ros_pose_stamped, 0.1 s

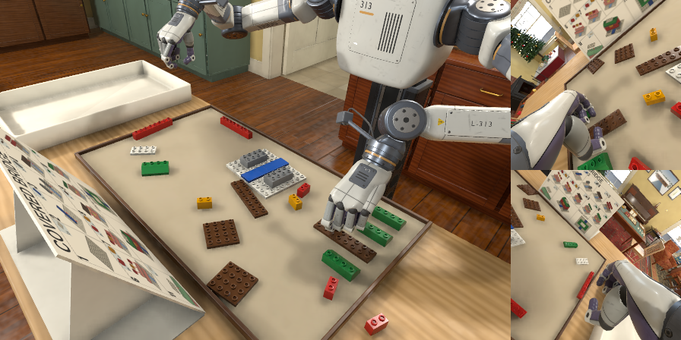R 520 -358 180, 0 0 -100, 98 17 0, 15, tips 18 26 106, 17 68 107, 6 44 74, -10 40 66, -21 40 59. L 567 236 42, 0 0 -100, -100 0 0, 11, tips 17 -29 107, 18 -65 108, 6 -43 74, -10 -40 66, -21 -39 60. Base. Camera 1029 460 519, -57 -57 -59, -72 69 3
right_pose: {position: {x: 0.5196, y: -0.3582, z: 0.1801}, orientation: {x: 0.643, y: 0.766, z: -0.001, w: 0.002}}
right_gripper: {position: 0.0147}
right_thumb: {thumb_x: 0.0176, thumb_y: 0.0261, thumb_z: 0.1063}
right_index: {index_x: 0.0172, index_y: 0.0679, index_z: 0.1073}
right_middle: {middle_x: 0.0058, middle_y: 0.0438, middle_z: 0.0738}
right_ring: {ring_x: -0.0102, ring_y: 0.0400, ring_z: 0.0661}
right_little: {little_x: -0.0214, little_y: 0.0395, little_z: 0.0590}
left_pose: {position: {x: 0.5666, y: 0.2358, z: 0.0418}, orientation: {x: 0.706, y: -0.708, z: -0.001, w: 0.002}}
left_gripper: {position: 0.0107}
left_thumb: {thumb_x: 0.0173, thumb_y: -0.0286, thumb_z: 0.1065}
left_index: {index_x: 0.0177, index_y: -0.0654, index_z: 0.1080}
left_middle: {middle_x: 0.0062, middle_y: -0.0434, middle_z: 0.0741}
left_ring: {ring_x: -0.0099, ring_y: -0.0402, ring_z: 0.0662}
left_little: {little_x: -0.0214, little_y: -0.0392, little_z: 0.0599}
base: {forward: 0.0000, left: 0.0000, turn_left: 0.000}

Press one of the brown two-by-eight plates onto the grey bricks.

right_pose: {position: {x: 0.5198, y: -0.3579, z: 0.1800}, orientation: {x: 0.643, y: 0.766, z: -0.001, w: 0.002}}
right_gripper: {position: 0.0150}
right_thumb: {thumb_x: 0.0175, thumb_y: 0.0265, thumb_z: 0.1070}
right_index: {index_x: 0.0174, index_y: 0.0675, index_z: 0.1073}
right_middle: {middle_x: 0.0057, middle_y: 0.0438, middle_z: 0.0740}
right_ring: {ring_x: -0.0103, ring_y: 0.0400, ring_z: 0.0663}
right_little: {little_x: -0.0210, little_y: 0.0396, little_z: 0.0590}
left_pose: {position: {x: 0.5665, y: 0.2368, z: 0.0238}, orientation: {x: 0.706, y: -0.708, z: -0.002, w: 0.002}}
left_gripper: {position: 0.0110}
left_thumb: {thumb_x: 0.0174, thumb_y: -0.0284, thumb_z: 0.1066}
left_index: {index_x: 0.0176, index_y: -0.0651, index_z: 0.1075}
left_middle: {middle_x: 0.0062, middle_y: -0.0437, middle_z: 0.0742}
left_ring: {ring_x: -0.0100, ring_y: -0.0404, ring_z: 0.0659}
left_little: {little_x: -0.0211, little_y: -0.0388, little_z: 0.0596}
